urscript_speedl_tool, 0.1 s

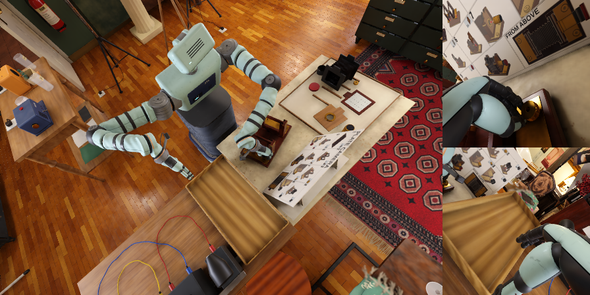R -329 783 264, 0 100 0, 77 0 -64, 81, tips 13 -10 103, 18 89 104, 3 90 105. L 33 999 380, 2 100 3, -98 1 20, 0, tips 11 -35 102, 20 -50 105, 5 -45 103. Base. Camera 1037, -18 89 41, 98 20 0

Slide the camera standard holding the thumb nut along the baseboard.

speedl(in_tool([0.000, 0.000, 0.000, 0.00, 0.00, 0.00]), a=5) # right
rq_move(0) # right
set_thumb([0.000, 0.000, 0.000]) # right
set_index([0.000, 0.000, 0.000]) # right
set_middle([0.000, 0.000, 0.000]) # right
speedl(in_tool([0.000, 0.000, 0.000, 0.00, 0.00, 0.00]), a=5) # left
rq_move(254) # left
set_thumb([-0.010, 0.042, 0.019]) # left
set_index([0.000, -0.029, 0.011]) # left
set_middle([0.002, -0.025, 0.013]) # left
set_base([0.000, 0.000, 0.00])
